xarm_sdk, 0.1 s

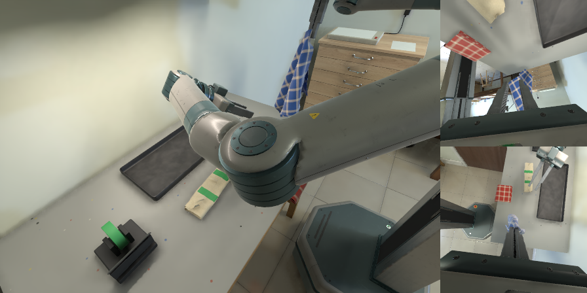R 486 -33 1172, 0 31 -95, 100 0 0, 2. L 571 220 983, -32 -75 -58, 92 -39 0, 31. Base. Camera 259 740 1378, 47 -57 -67, -79 -61 -5
right.set_servo_cartesian([486.2, -32.9, 1171.6, 180.0, -18.0, 89.9])
right.set_gripper_position(13)
left.set_servo_cartesian([571.0, 220.0, 982.7, -179.9, 54.9, 67.0])
left.set_gripper_position(203)
base.move(0.0, 0.0, 0.0)

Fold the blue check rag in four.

right.set_servo_cartesian([487.0, -32.8, 1171.7, 180.0, -17.9, 89.9])
right.set_gripper_position(0)
left.set_servo_cartesian([571.9, 220.4, 982.4, -179.8, 55.0, 67.1])
base.move(0.0, 0.2, 0.0)
